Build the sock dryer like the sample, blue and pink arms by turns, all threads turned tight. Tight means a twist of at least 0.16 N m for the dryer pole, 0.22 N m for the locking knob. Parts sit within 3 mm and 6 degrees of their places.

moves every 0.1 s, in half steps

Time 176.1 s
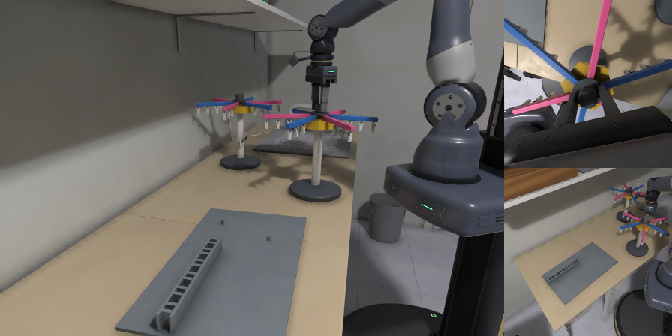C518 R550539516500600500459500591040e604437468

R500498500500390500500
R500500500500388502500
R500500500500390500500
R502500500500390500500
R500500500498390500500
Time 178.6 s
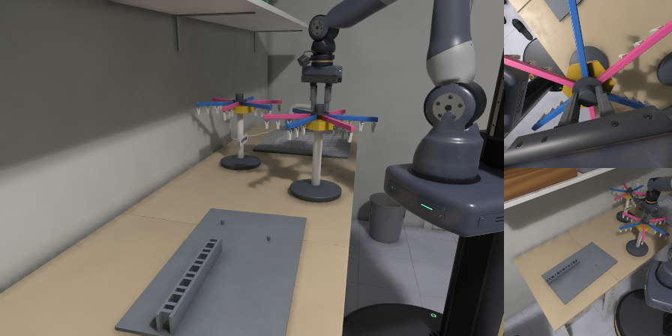C518 R550539516500600500422500562030e605437467

R500500498500612500500
R500500498500612500500
R500500498502610500500
R500500498502610500500
R498500498500610500500
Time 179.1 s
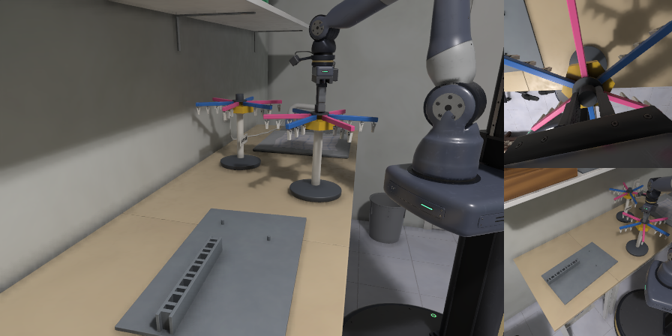C518 R550539516500600500514500599030e605437467

R498500498502610500500
R498500498502612498500
R498500498500610498500
R500500498502610500500
R500500498502610500500
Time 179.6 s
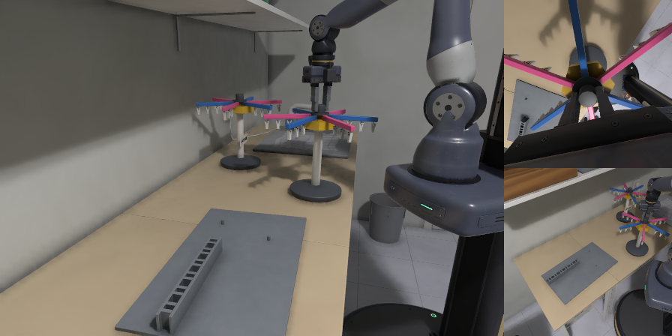C518 R550539515500600500588501547030e605437467

R498500498502610498500
R498500498500610498500
R500500498500610498500
R498500498500612498500
R498500498500610498500
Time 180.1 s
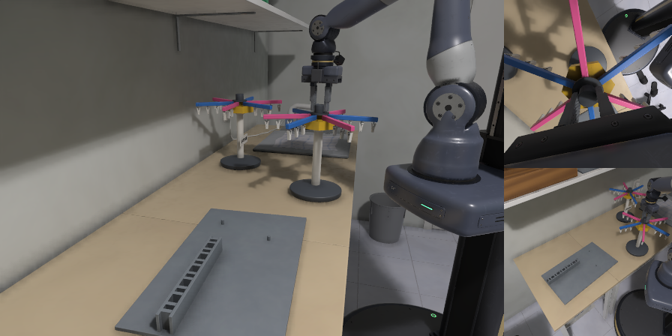C518 R550539515499600500585501448030e605437467

R498500498500610498500
R500500498500610498500
R500500498500610500500
R498500500500610500500
R498500500500608500500
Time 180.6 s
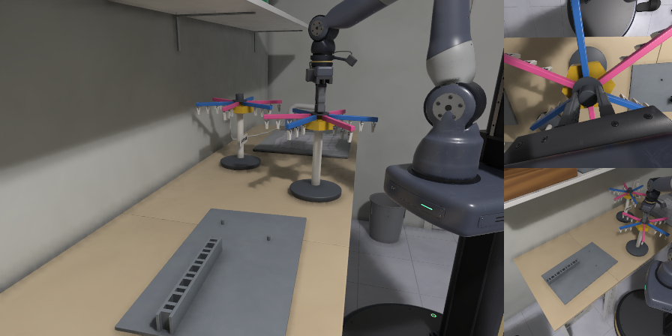C518 R550539516500600500488500401030e605437467

R500500498500588500500
R498500498500562500500
R498500498500534500500
hold
hold
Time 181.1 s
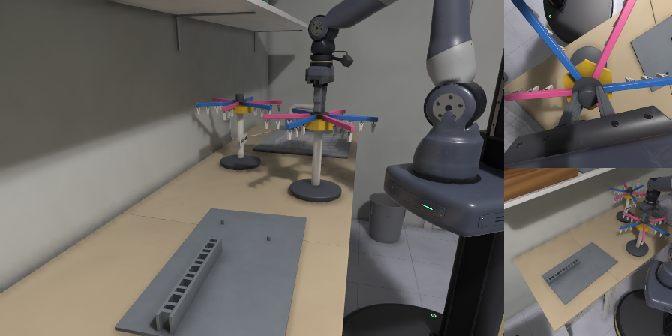C518 R550539516500600500451500413030e605437468

R500500500500500500500
hold
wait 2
R498500498500478500510
R498500498500454500509
R500500498500430500500
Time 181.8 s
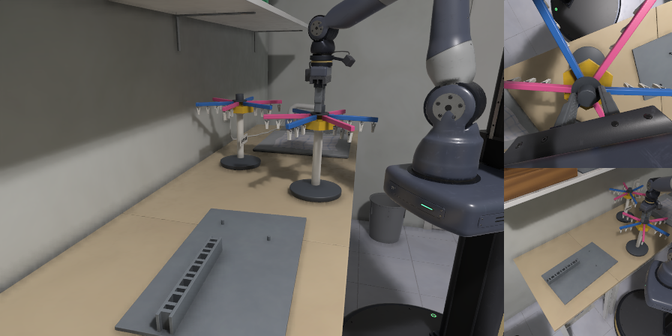C518 R550539515500600500466500406039e605437468

R502500500498410500500
R502500500498402500500
R500500500500402500500
R500500500500402500500
R500500500500402500500
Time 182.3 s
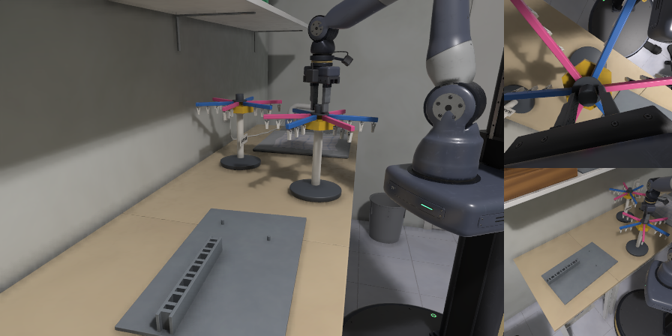C518 R550539515500600500559500419039e604437468

R500500500500400500500
R502500500498400500500
R502500500498400500500
R500500500500402500500
R500500498500402500500
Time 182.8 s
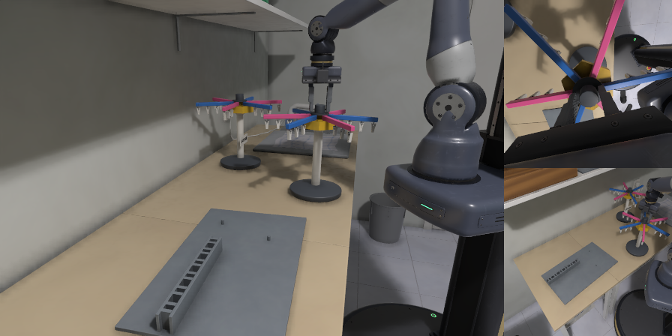C518 R550540515500600500600500500039e604437468

R500500498500406500500
R500498500498420500500
R500498500498442500500
R502500500500470500500
hold
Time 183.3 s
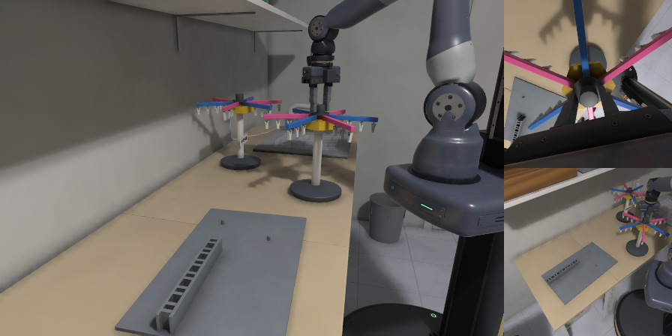C518 R550539515500600500586500551039e605437468

R500500500
hold
R500500500500500500461
hold
hold
hold
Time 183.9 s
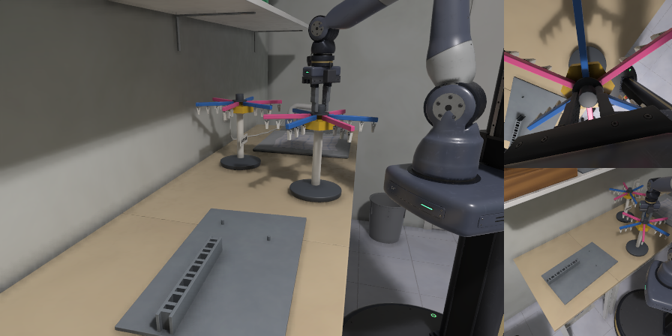C518 R550539516500600500586500551030e605437468

R498500498500504500500
R498500498500520500500
R498500498500542500500
R498502498500568500500
R498502498500586500500
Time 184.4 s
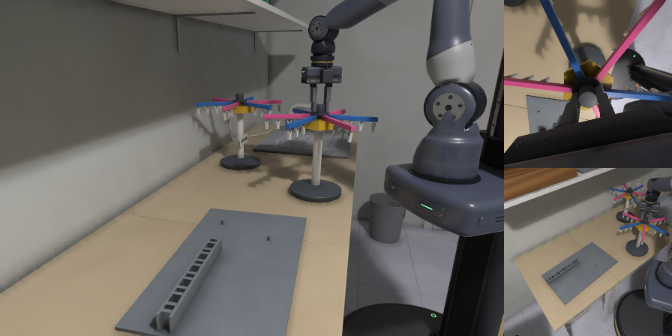C518 R550540516500600500597500524030e604437468

R498502498500594500500
R498502500500598500500
R498504500502598500500
R496504500502596500500
R496502500500580500500
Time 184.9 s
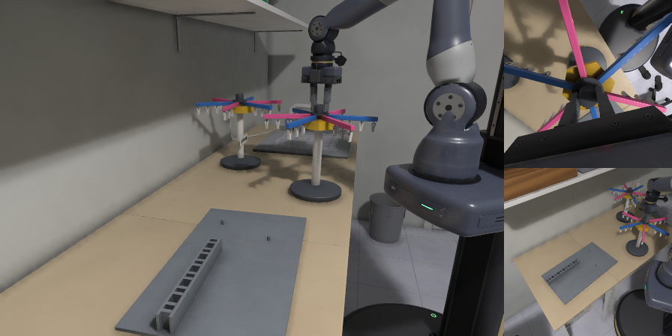C518 R550540516500600500576500434030e604437468

R498502500500558500500
R498502500500548500500
R496502500500542500500
R496502500500538500500
R498502500500536500500
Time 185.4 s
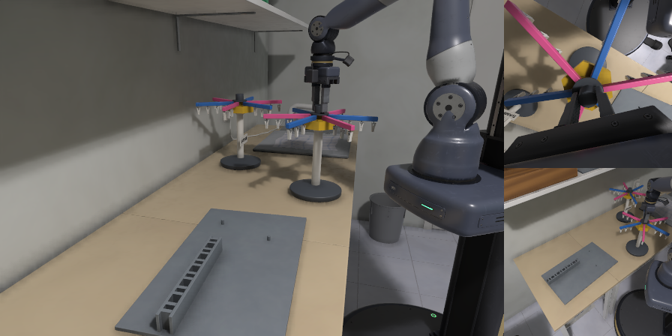C518 R550540516500600500546500411030e604437468

R498502500500530500500
R496502500500526500500
R496502500500520500500
R498502500500516500500
hold
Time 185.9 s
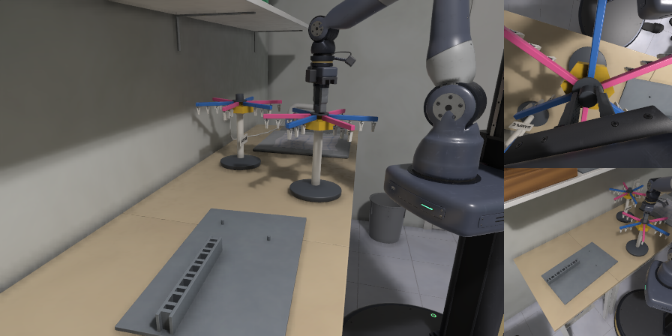C518 R550540516500600500526500403030e604437468

hold
R496502500500508500500
R496502500500514500500
R498502500500522500500
R496502500500526500500
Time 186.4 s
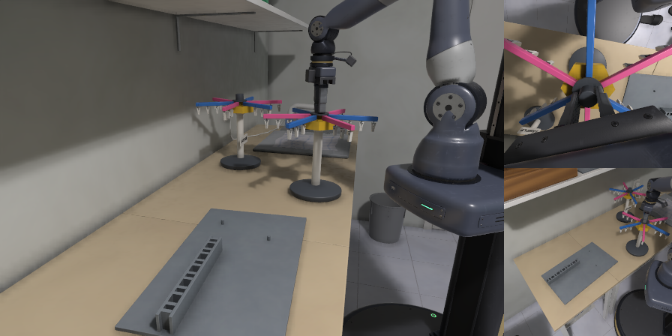C518 R550540516500600500513500401030e604437468

R496502500502524500500
R496502500502518500500
hold
R496502500500506502500
hold
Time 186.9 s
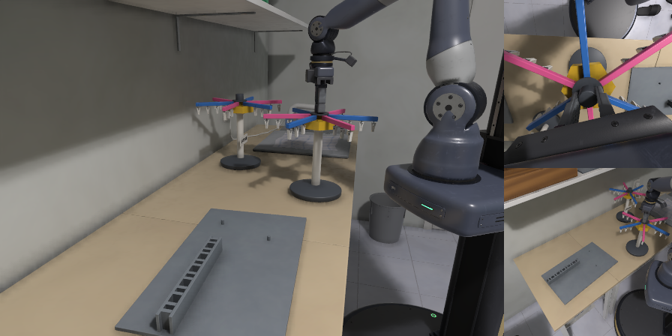C518 R550540516500600500503500400030e604437468

hold
R496502500500508500500
R496502500500514500500
R498502500502524502500
R498502500502530502500
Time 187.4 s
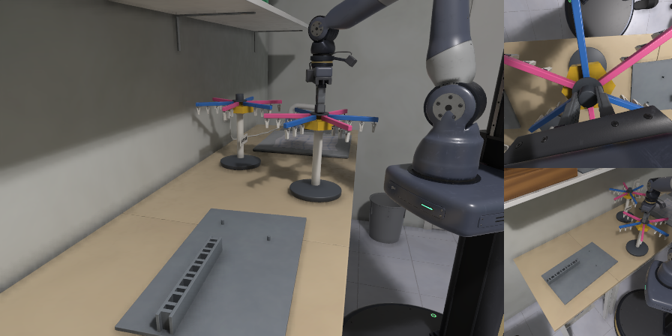C518 R550540516500600500491500400030e604437468

R496502500500526500500
R496502500500520500500
hold
hold
R498502500502508502500
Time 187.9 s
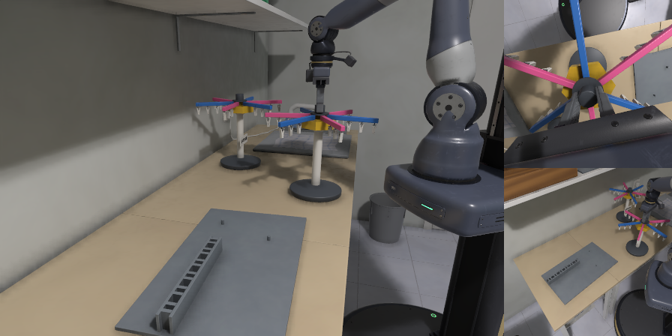C518 R550540516500600500481500402030e604437468

R498502500502512502500
R496502500502516500500
R496502500500520500500
R498502500500520500500
R498502500500516502500
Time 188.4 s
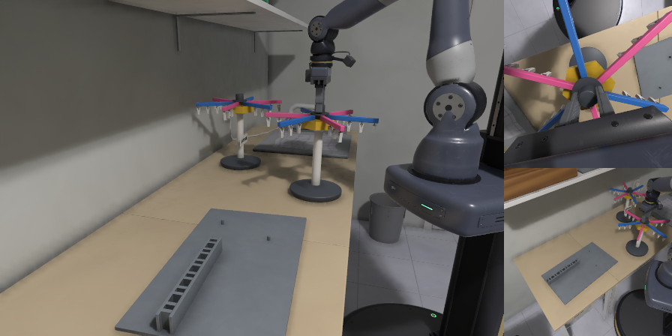C518 R550540516500600500468500405030e604437468

hold
R498502500
hold
hold
R500500500500500500500
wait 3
R500500500500500500514
hold
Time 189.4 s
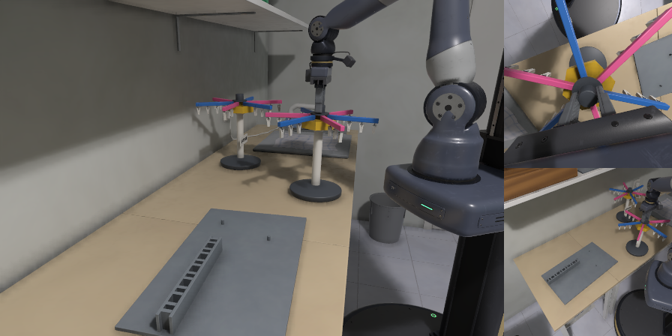C518 R550540516500600500467500406037e604437468

hold
hold
R500492500500502500500
R500474500500504500500
R500456498502492502500
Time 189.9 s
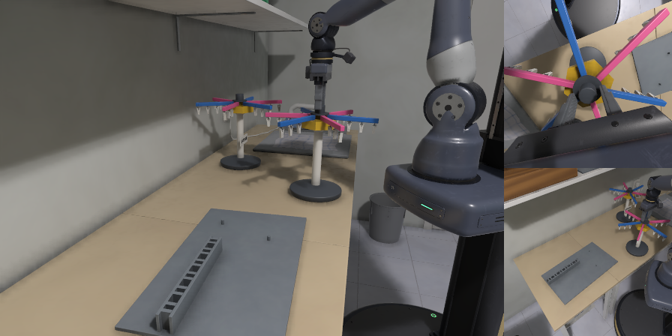C518 R550536516500600500466500406044e605437467

R504446496504464504500
R508450492506440506500
R512468490510424506500
R512480490512414506500
R512486490514412504500
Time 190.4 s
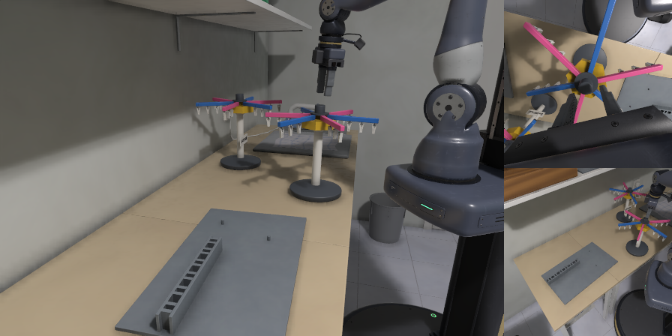C518 R552526513492599507530509405044e615435459

R512488490516412504500
R512488490518410501500
R514488490518412499500
R512488490520414499500
R512488492522416497500
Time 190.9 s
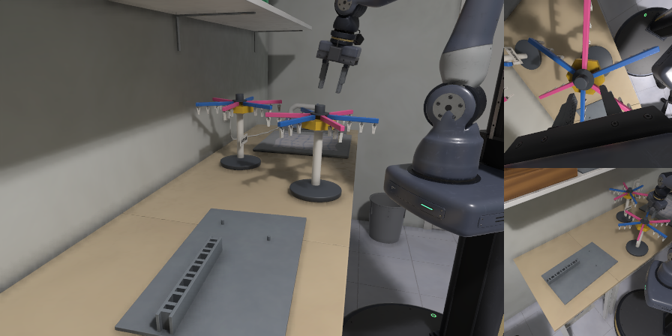C518 R555523510483597515589522460044e624435450

R510490492522424495500
R508492492518436495500
R506492494514452498500
R504496498508470498500
R502498500
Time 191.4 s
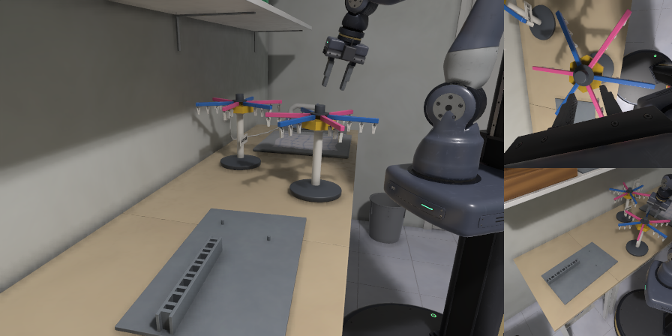C518 R557521509478596519598521506044e630436445

R500500500
R500500500500500500500
hold
hold
hold
